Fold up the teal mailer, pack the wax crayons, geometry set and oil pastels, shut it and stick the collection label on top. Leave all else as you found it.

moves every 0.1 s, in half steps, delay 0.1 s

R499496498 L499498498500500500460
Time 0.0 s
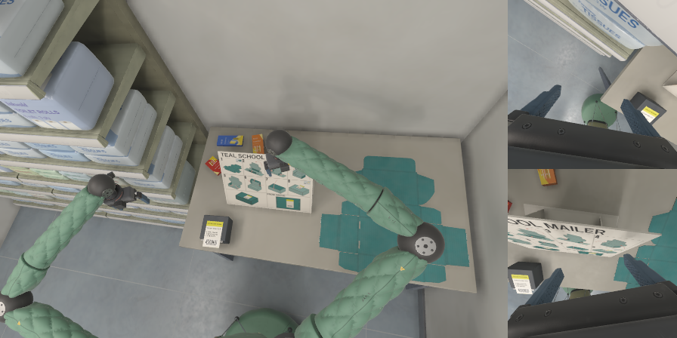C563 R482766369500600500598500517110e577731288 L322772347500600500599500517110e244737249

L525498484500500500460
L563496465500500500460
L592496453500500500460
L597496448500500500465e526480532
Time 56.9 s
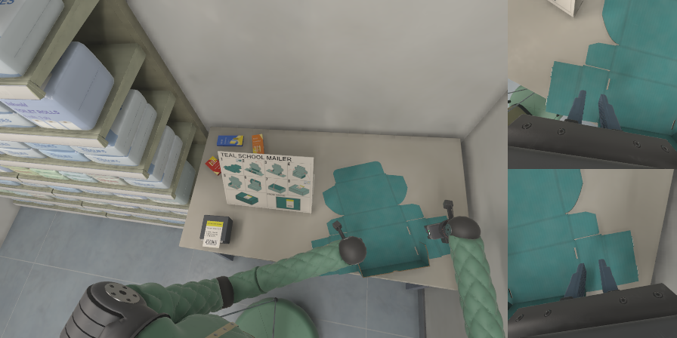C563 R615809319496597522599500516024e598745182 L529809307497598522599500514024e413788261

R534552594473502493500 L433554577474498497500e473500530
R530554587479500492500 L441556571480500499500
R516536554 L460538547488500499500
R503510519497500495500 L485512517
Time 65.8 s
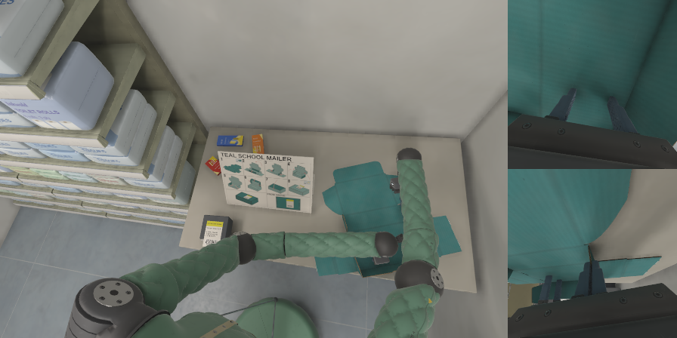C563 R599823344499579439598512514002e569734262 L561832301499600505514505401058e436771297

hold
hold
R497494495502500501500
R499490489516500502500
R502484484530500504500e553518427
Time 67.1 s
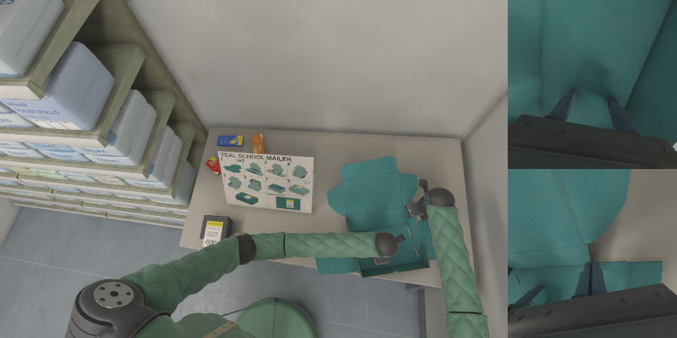C563 R601816334487599509597510523002e592748204 L562832300499600505513505401059e435771297

R503506457565492512500
R501512457565492512500
R501518459566494510500
R503520466556496507500 L495494505
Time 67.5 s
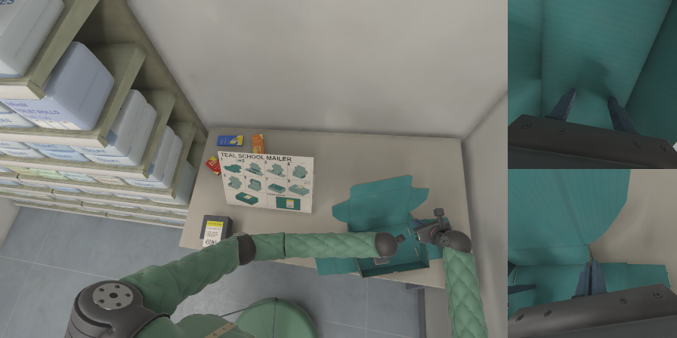C563 R603816325476576560594504532002e589754173 L562832300499600505513505401059e435771297

R501516480528498504500 L495450503
L494406500
R498508501497500497500 L492384498
R498508499499500498500 L474396491500500500500
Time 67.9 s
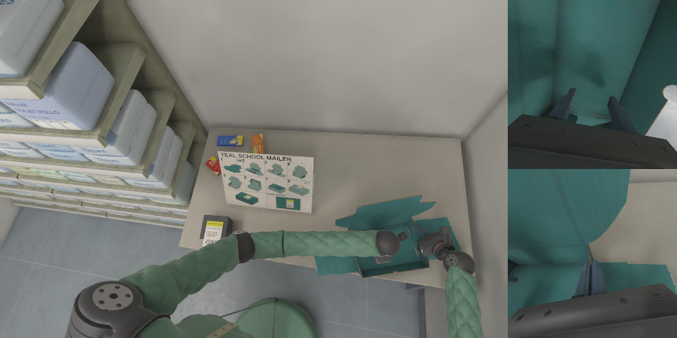C563 R603817321472562574594501534002e583758162 L561820300499600507514507401059e435771298

L439428473
L414468466
L417504471e435520503
L437524489
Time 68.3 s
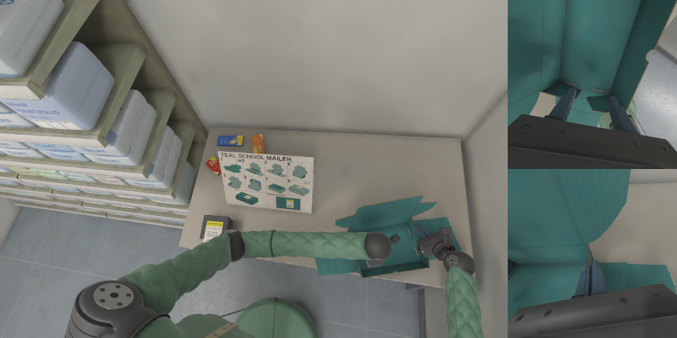C563 R603818321472561574594501535002e583759162 L548808295499600507514507401059e426773300

L465528513
L488524528
L500526531496500501500
L504526524
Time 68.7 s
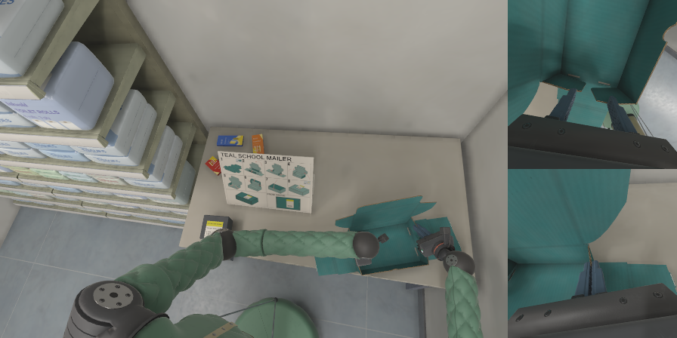C563 R603818321472561574594500535002e583759162 L543812299499600506514506401058e418774302

L503520511498500499500
hold
hold
hold
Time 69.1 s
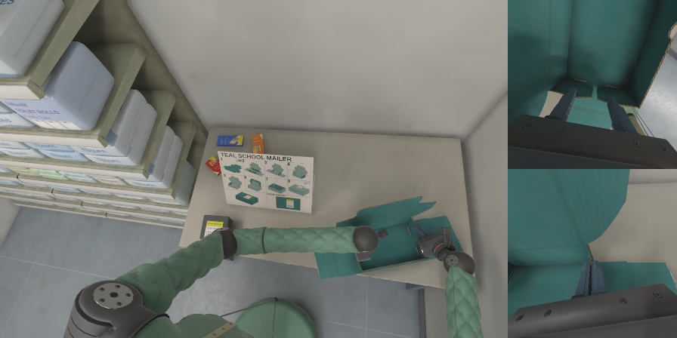C563 R603818321472561574594500535002e583759162 L543815301499600504513504401058e419774303

R498506499497502497534 L497506497501500498489
hold
L496510499
R497500497494502498500 L498510499
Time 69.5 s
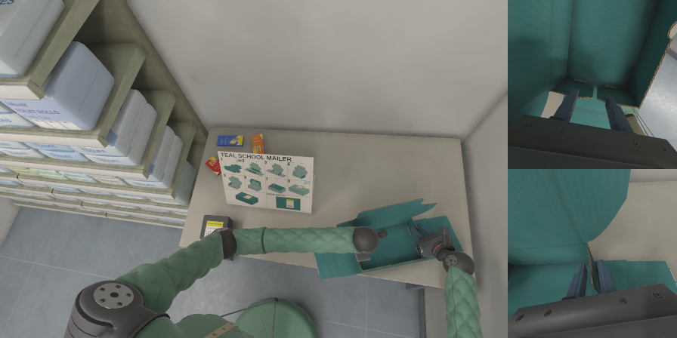C563 R604819321473562574594500535031e582759162 L543815301499600504513504401047e418774303

R497506481477510494500
R497516466456520488500
R500522456444526485500
R500524454442526486500
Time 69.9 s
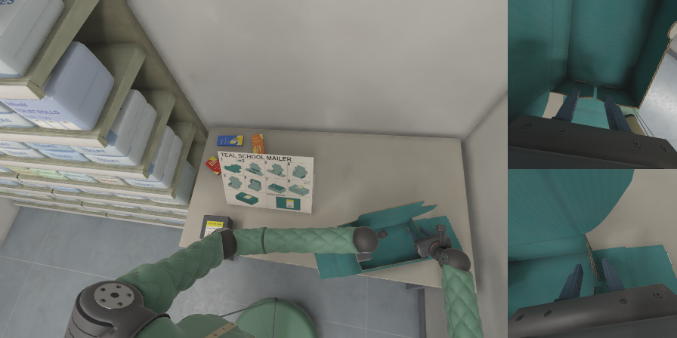C563 R603822317483577561597501525036e586755161 L544815301499600504513504401047e418774303

R501514465458520488500
hold
hold
hold
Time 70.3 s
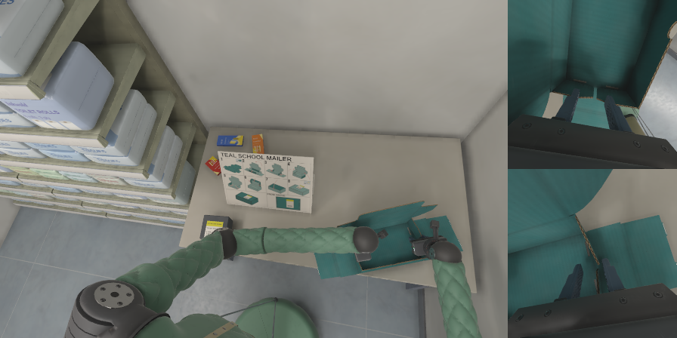C563 R604825311494590543599500514036e589753164 L544815301499600504513504401047e418774303

R498498499
hold
R498498499498500499500
hold
R499496502
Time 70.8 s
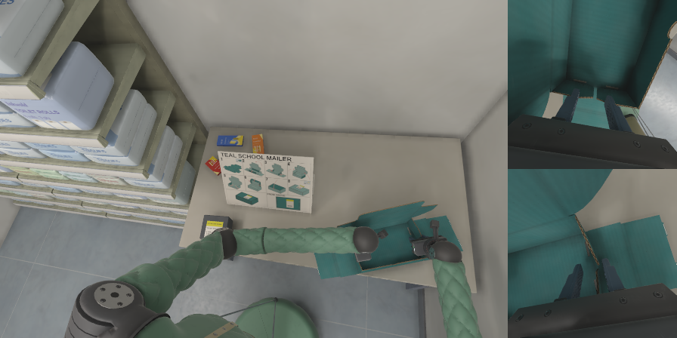C563 R604825311494591542599500514036e589753165 L544815301499600504513504401047e418774303

hold
hold
R496498499
R496498499500500500464
R492498498
